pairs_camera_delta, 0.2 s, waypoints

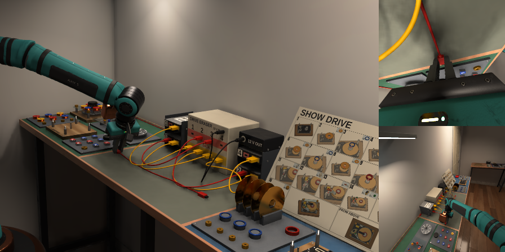R -263 84 1760, -28 75 60, -84 12 -53, 13. Camera 576, 3 -96 -27

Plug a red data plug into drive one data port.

position x=-3 y=-14 z=-4 rotation rx=-0.1 ry=+1.4 rz=+0.5 grip=-13
